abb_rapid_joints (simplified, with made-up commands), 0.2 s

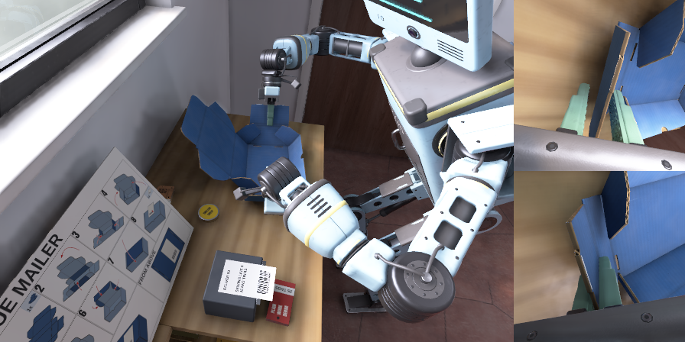R joints 105 54 -74 110 -82 72 -127, 496 -175 65, 1 47 -88, 2 88 47, 2. L joints 105 54 -72 108 99 -73 48, 503 185 65, 0 -48 -88, -2 -88 48, 24. Torso joints 311. Base. Camera 569 749 719, -3 -72 -70, -100 0 4
T_ROB_R: MoveAbsJ [105.5,53.9,-73.7,109.8,-82.5,72.1,-126.6], v10, fine, tool0;
T_ROB_R: g_MoveTo 2.4;
T_ROB_L: MoveAbsJ [104.7,54.2,-72.5,107.9,98.5,-73.2,48.4], v10, fine, tool0;
T_ROB_L: g_MoveTo 24.5;
Set_torso [311.2];
Set_base [0.0,0.0,0.0];

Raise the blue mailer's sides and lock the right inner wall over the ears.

T_ROB_R: MoveAbsJ [105.5,53.9,-73.7,110.0,-82.6,72.0,-126.4], v10, fine, tool0;
T_ROB_R: g_MoveTo 0.0;
T_ROB_L: MoveAbsJ [104.9,54.3,-72.4,107.9,98.6,-73.5,48.5], v10, fine, tool0;
T_ROB_L: g_MoveTo 26.4;
Set_base [0.2,0.0,0.0];
